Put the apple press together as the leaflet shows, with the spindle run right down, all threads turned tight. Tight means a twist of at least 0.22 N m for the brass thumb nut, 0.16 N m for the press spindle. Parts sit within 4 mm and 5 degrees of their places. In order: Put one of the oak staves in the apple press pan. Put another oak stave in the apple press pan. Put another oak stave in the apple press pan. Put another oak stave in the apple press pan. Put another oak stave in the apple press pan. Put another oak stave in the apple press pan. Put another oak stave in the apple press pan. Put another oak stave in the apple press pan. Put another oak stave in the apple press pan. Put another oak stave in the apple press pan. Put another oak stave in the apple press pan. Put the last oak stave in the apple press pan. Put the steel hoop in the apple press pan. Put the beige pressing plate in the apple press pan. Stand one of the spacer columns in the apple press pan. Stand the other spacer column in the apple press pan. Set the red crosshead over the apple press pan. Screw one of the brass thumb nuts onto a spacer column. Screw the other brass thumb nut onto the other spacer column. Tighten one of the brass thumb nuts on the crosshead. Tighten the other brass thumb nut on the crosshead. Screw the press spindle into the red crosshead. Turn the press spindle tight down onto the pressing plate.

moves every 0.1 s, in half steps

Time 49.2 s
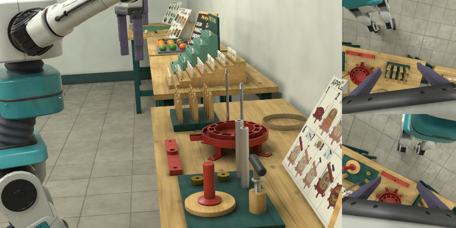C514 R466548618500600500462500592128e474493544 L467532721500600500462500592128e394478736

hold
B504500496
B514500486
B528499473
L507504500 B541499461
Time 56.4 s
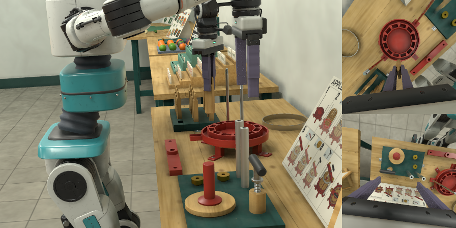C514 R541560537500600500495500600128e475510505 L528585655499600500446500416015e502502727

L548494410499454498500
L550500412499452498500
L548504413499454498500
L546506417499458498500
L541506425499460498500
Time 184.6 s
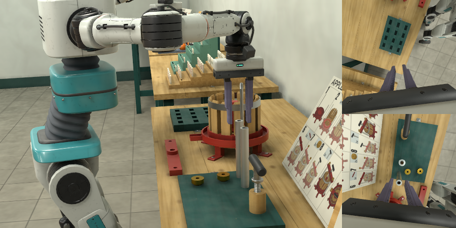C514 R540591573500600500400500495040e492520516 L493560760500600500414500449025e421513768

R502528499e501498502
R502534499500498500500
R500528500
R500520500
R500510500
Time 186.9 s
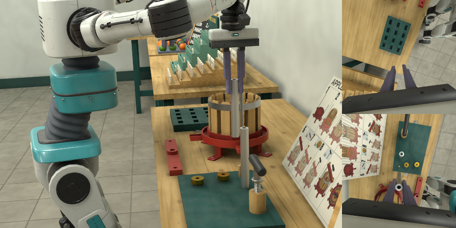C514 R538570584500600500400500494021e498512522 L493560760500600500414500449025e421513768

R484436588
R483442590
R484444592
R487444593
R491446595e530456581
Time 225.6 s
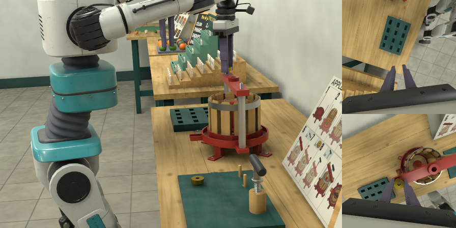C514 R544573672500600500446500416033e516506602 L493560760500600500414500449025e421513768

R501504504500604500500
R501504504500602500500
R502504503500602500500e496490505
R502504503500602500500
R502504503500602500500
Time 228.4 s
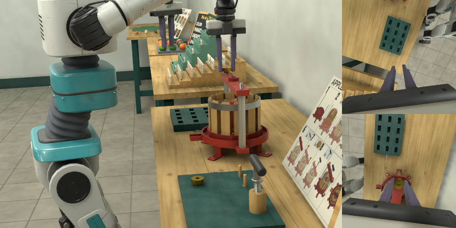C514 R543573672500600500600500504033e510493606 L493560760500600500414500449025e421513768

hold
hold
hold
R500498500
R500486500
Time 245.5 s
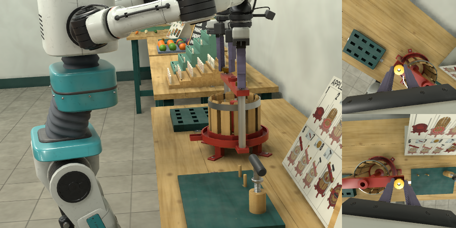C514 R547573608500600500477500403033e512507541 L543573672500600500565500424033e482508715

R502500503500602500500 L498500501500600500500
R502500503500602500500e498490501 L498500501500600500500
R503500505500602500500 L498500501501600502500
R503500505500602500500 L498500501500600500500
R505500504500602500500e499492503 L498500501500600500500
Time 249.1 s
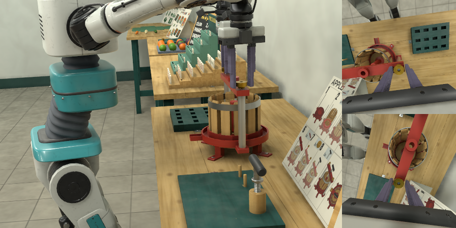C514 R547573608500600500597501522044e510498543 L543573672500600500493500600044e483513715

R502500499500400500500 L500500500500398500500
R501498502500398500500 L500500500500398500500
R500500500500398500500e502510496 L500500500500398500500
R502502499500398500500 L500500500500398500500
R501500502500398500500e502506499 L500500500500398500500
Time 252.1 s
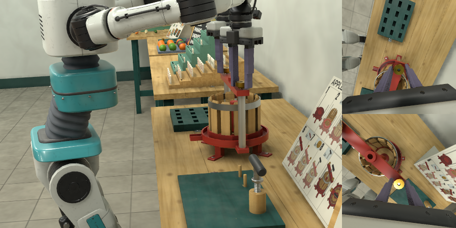C514 R547573608500600500563500422044e512509541 L543573672500600500586500551044e482506715

R500500500500500500460 L500500500500500500460
R500500500500500500460 L500500500500502500460
R500500500500500500467
L500500500500500500467
hold
R500500500500524500500 L500500500500522500500
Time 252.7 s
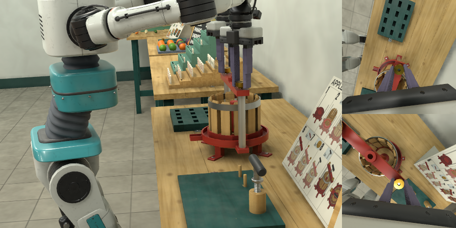C514 R547573608500600500563500422033e512509541 L543573672500600500586500550033e482506715

R500500500500566500500 L500500500500564500500
R501500502500594500500 L500500500500594500500
R501500502500600500500e499490503 L500500500500602500500
R501500502500602500500 L500500500500602500500
R502500503500602500500 L500500500500602500500
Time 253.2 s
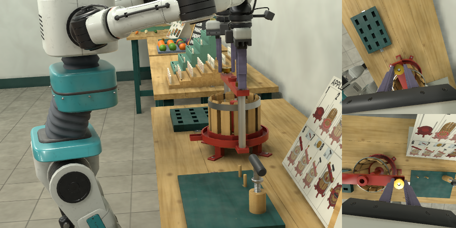C514 R547573608500600500486500401033e512508541 L543573672500600500596500471033e482508715

R502500503500602500500 L500500500500602500500
R502500503500602500500e499490503 L500500500500602500500
R502500503500602500500 L500500500500602500500
R503500505500602500500 L500500500500602500500
R505500504500602500500e499492503 L500500500500602500500
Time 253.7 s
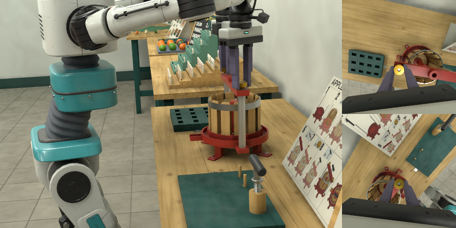C514 R547573608500600500410500457033e512506541 L543573672500600500529500404033e482510715

R505500504500602500500 L500500500500602500500
R505500504500602500500 L498500501500602500500
R507500503500602500500e499486506 L498500501500602500500
R507500503500602500500 L498500501500602500500
R507500503500602500500 L498500501500602500500
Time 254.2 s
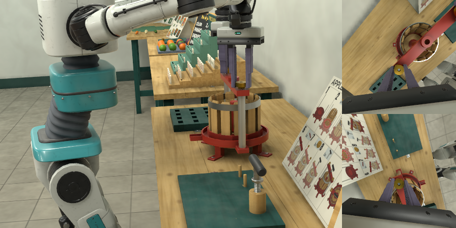C514 R547573608500600500409500542033e511504542 L543573672500600500445500417033e482511715

R508500502500602500500 L498500501500602500500
R508500502500602500500e499488506 L498500501500602500500
R507500500499602498500 L498500501500602500500
R507500500499602498500 L499500503500602500500
R507500500499602498500e498486504 L499500503500602500500
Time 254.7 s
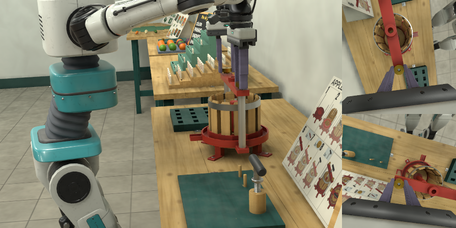C514 R547574608499600500494500600033e511502542 L543573672500600500400500510033e482512715

R507500500499602498500 L499500503500602500500
R506500498499604498500 L499500503500602500500
R506500498499604498500 L501500502500602500500
R505500497499602498500e498486504 L501500502500602500500
R505500497499602498500 L501500502500602500500
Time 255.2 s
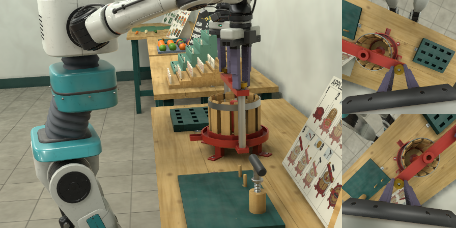C514 R547574608500600500580500561033e510499543 L543574672500600500453500588033e483513715

R503500498497602499500 L499500503500602500500
R503500498497602499500e497486507 L501500502500602500500
R503500498498580501500 L501500502500578500500
R503500498498538501500 L501500502500536500500
hold
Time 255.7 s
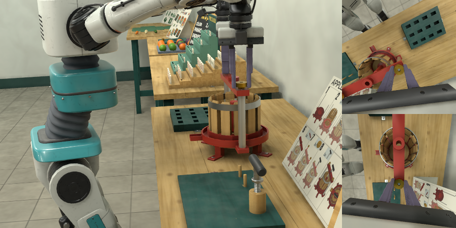C514 R547574608500600500599500490033e510497543 L543574672500600500525500597033e483514715

hold
R503500498498500501511 L500500500500500500511
hold
hold
hold
hold
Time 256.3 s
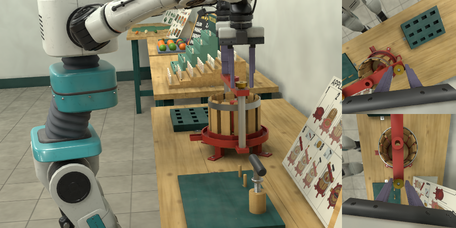C514 R547574608500600500599500489044e510497543 L543574672500600500526500597044e483514715

L500500500
R499500498500492500500 L500500500500492500500
R499500498500456500500 L500500500500456500500
R500500500500416500500e502506499 L500500500500418500500
R501500502500400500500 L500500500500402500500
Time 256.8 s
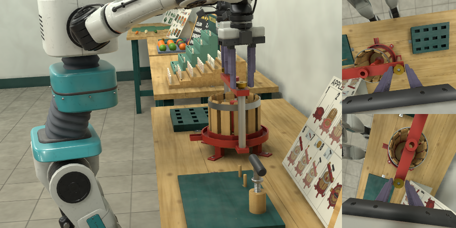C514 R547574608500600500595500532044e510498543 L543574672500600500483500599044e483514715

R500500500500398500500 L500500500500398500500
R502500499500398500500e502510496 L500500500500398500500
R502500499500398500500 L500500500500398500500
R501500502500400500500 L500500500500398500500
R501500502500400500500e502508499 L500500500500398500500
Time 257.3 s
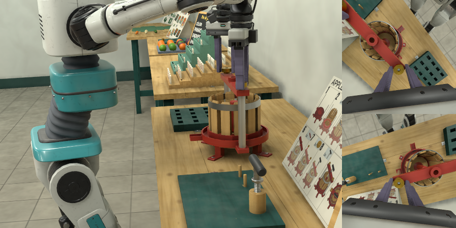C514 R548574608500600500527500596044e511501542 L543574672499600500409500541044e483513715

R503500501500398500500 L500500500500398500500
R500500500500398500500e501504502 L500500500500398500500e497490502
R500500500499398498500 L500498500499398498500
R501498502499398498500 L500498500500398500500
R499500503500398500500 L500500500500398500500
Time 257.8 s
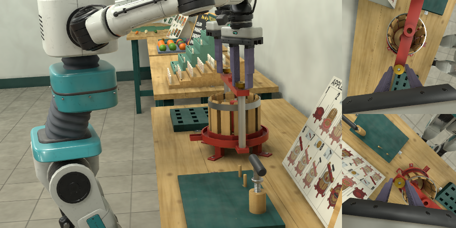C514 R548573608501600500434500576044e511503542 L543573672500600500416500446044e482511715

R498502501500398500500e502506499 L500502500500398500500
R500500500500398500500 L500500500500400500500
R500498500500398500500 L500498500500398500500
R498502501500398500500e502502503 L500500500500398500500
R498500501500398500500 L500500500500398500500
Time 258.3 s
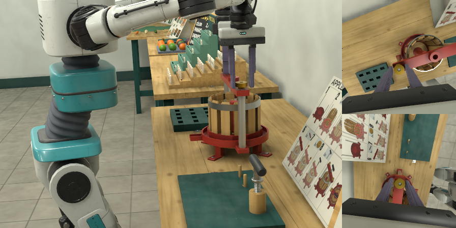C514 R548574608500600500401500487044e512505542 L543573672500600500497500400044e482510715

R498498501500398500500 L500500500500398500500
R500500500500400500500 L500500500500398500500
R500502500500400500500e500502500 L500500500500398500500
R500500500500398500500 L500500500500398500500
R497500499500398500500 L500500500500400500500
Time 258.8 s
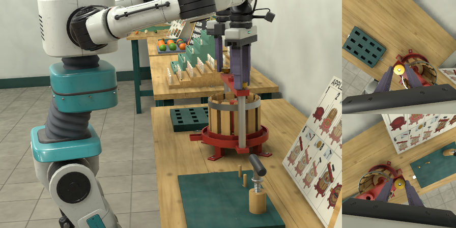C514 R547573608499600500455500411044e512507542 L543573672500600500582500442044e482509715

R499500498502398499500 L500500500500400500500
R499500498502398499500e499506496 L500500500500398500500
R499500498500398500500 L500500500500398500500
R500500500500398500500e501502502 L500500500500398500500
R500500500500406500500 L500500500501406502500
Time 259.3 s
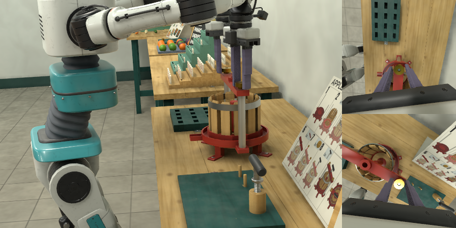C514 R547574608499600500549500413044e513509541 L543574672500600500594500535044e482507715

R500500500500442500500 L500500500500442500500
R499500498500480500500 L500500500500480500500
R500500500
hold
R502500499500502500460 L499500498500500500460
R500500500500500500460 L500500500500500500460
R500500500500500500460 L500500500500502500460
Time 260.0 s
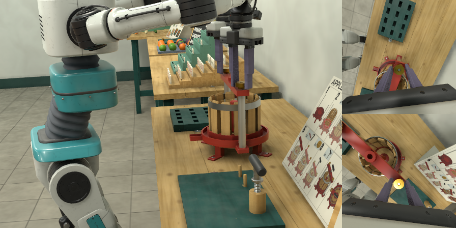C514 R547574608499600500563500422044e513510541 L543573672500600500586500551044e482506715

L500500500
R500500500500500500460 L500500500500500500500
L500500500500500500490
R500500500500508500500 L500500500500506500490
R500500500500544500500 L500500500500542500490
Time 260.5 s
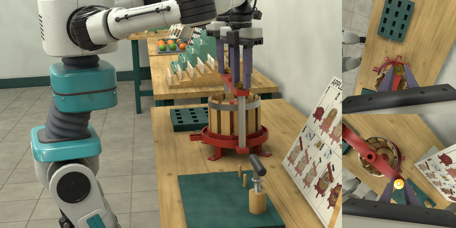C514 R547574608499600500561500421033e513510541 L543574672500600500587500549033e482506715

R501500502500582500500e499490503 L500500500500582500500
R501500502500598500500 L500500500500600500500
R501500502500602500500 L500500500500602500500
R501500502500602500500 L500500500500602500500
R502500503500602500500e499490503 L499500498500602500500
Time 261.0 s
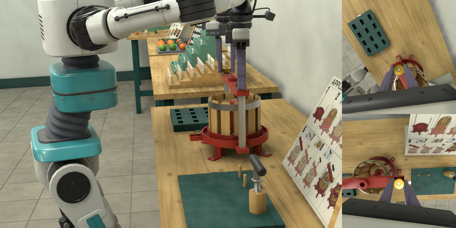C514 R547574608500600500477500403033e512508541 L543574672500600500593500462033e482508715

R502500503500602500500 L499500498500602500500
R502500503500602500500 L499500498500602500500
R503500505500602500500e501492504 L499500498500602500500
R505500504500602500500 L499500498500602500500
R505500504500602500500 L497500499500602500500
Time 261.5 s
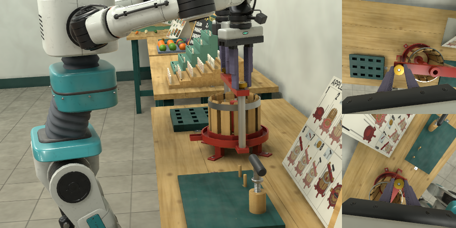C514 R547574608500600501410500457033e512506541 L544574672500600500530500404033e482510715

R505500504500602500500e501486509 L497500499500602500500
R505500504500602500500 L497500499500602500500
R507500503500602500500 L497500499500602500500
R507500503500602500500 L498500501500602500500
R508500502500602500500e501488509 L498500501500602500500
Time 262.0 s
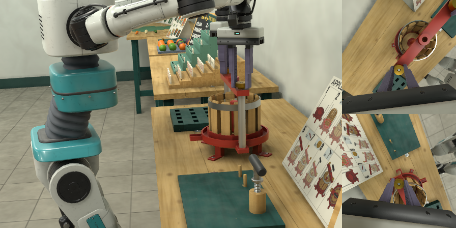C514 R547574608500600500419500559033e512504542 L543574672500600499430500429033e482511715

R508500502500602500500 L498500501500602500500
R508500502500602500500 L498500501500602500500
R507500500500602500500 L498500501500602500500
R507500500501602497500e498486504 L499500503502602499500
R507500500499604498500 L499500503502602499500
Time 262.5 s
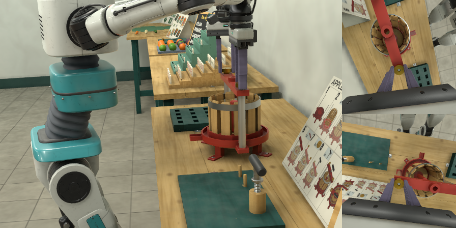C514 R547574608499600500503500600033e511502542 L543574672500600500402500519033e483513715

R506500498499604498500 L499500503500602500500
R506500498499602498500e498492501 L499500503500602500500
R506500498499602498500 L499500503500602500500
R505500497499602498500e498486504 L499500503500602500500
R505500497499602498500 L501500502500602500500
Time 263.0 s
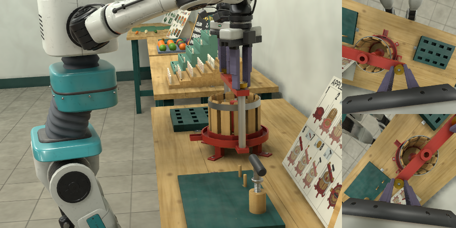C514 R547574608499600500585500552033e510499543 L543574672499600500461500592033e483513715

R503500498497602499500 L501500502500602500500
R503500498497596499500e497486507 L501500502500596500500
R503500498497560499500 L501500502500558500500
L501500502500520500500
hold
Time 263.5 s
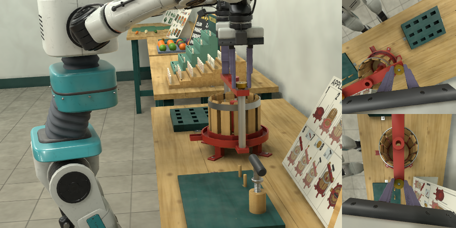C514 R547574608500600501599500489033e510497543 L543574672500600500526500597033e483514715

hold
R503500498498500501511 L501500502500498500511
hold
hold
hold
hold
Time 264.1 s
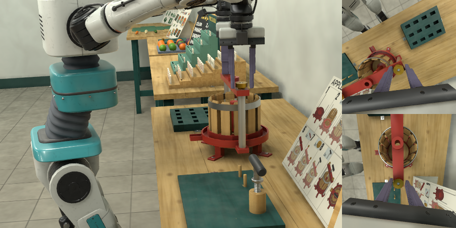C514 R547574608499600500599501489044e510497543 L543574672500600500525500597044e483514715

L499500498
R499500498500492500500 L499500498500494500500
R499500498500456500500 L499500498500458500500
R500500500500418500500 L500500500500418500500
R501500502500400500500e502506499 L500500500500400500500
